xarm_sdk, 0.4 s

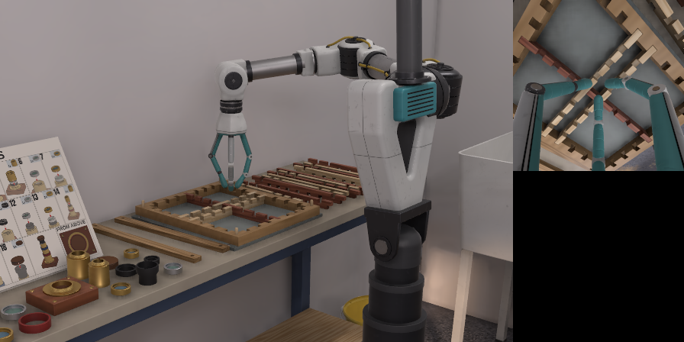R 575 -77 78, 1 -1 -100, -98 -22 -1, 22, tips 0 -18 200, 15 9 200, -15 9 200. Base. Camera -865 1458 689, 64 -72 -26, -75 -66 0
arm.set_servo_cartesian([575.4, -77.2, 77.8, -179.4, -0.5, -77.5])
arm.set_gripper_position(108)
arm.move_thumb(0.0, -17.9, 199.6)
arm.move_index(14.8, 9.0, 199.8)
arm.move_middle(-14.9, 8.5, 199.5)
base.move(0.0, 0.0, 0.0)

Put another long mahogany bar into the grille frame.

arm.set_servo_cartesian([572.1, -218.4, 78.5, -179.8, 0.0, -44.8])
arm.set_gripper_position(110)
arm.move_thumb(0.0, -17.1, 199.5)
arm.move_index(15.1, 9.1, 199.8)
arm.move_middle(-15.3, 8.6, 199.7)
base.move(0.0, -0.1, 0.0)
